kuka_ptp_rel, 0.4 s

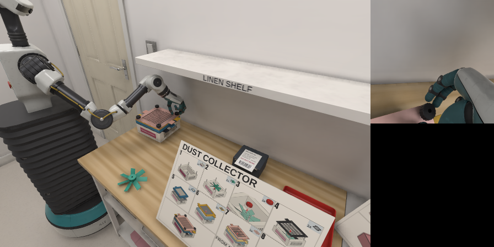R joints 32 35 91 18 -86 26, 552 -486 115, 0 1 -100, 87 -49 0, 30, tips 15 24 124, 24 70 125, 6 69 125, -10 40 66, -21 39 60. Torso joints 291. Base. Camera -14 -1216 647, 55 63 -55, 75 -66 -1

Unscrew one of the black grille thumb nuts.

PTP_REL {A1 5.48, A2 -8.19, A3 -6.80, A4 -20.08, A5 -7.67, A6 17.66}
GRIP(17.3)
SET_thumb({thumb_x 0.0, thumb_y 2.3, thumb_z 0.0})
SET_index({index_x 0.0, index_y -4.4, index_z 0.0})
SET_middle({middle_x 0.0, middle_y -3.8, middle_z 0.0})
